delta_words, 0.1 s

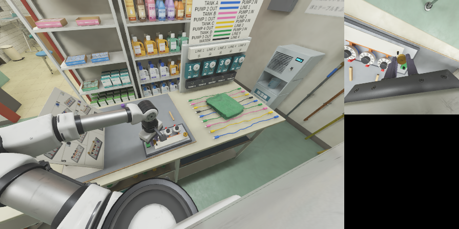R -94 530 302, 0 100 -1, -56 -1 -83, 23. Base. Camera 629, 0 73 68, 100 0 0

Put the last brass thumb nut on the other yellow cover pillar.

R right 12 down 2 away 4 tipaway 0 close 8
